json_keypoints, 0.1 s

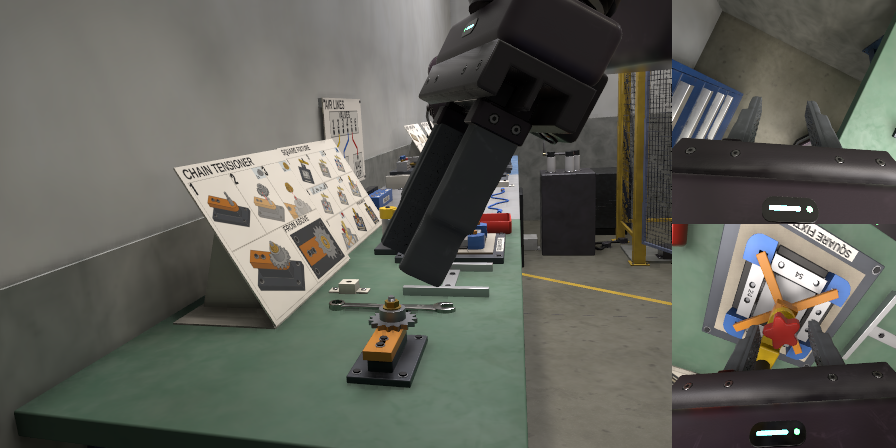R 135 -604 122, 0 0 -100, -15 99 0, 52. L 412 350 253, 50 0 -87, 0 -100 0, 48. Base. Camera 468 627 319, -5 -98 -18, -99 7 -8
{"right": {"points": [134.1, -603.5, 242.0, 140.0, -639.4, 122.0, 129.2, -567.8, 121.9]}, "left": {"points": [352.6, 349.9, 357.4, 412.0, 315.6, 253.3, 412.1, 383.6, 253.2]}, "base": [0.0, 0.0, 0.000]}

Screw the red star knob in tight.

{"right": {"points": [132.5, -603.6, 241.3, 153.5, -633.1, 121.3, 112.3, -573.5, 121.2]}, "left": {"points": [352.7, 349.9, 357.2, 412.2, 315.7, 253.1, 412.3, 383.7, 253.0]}, "base": [0.1, 0.1, 0.000]}
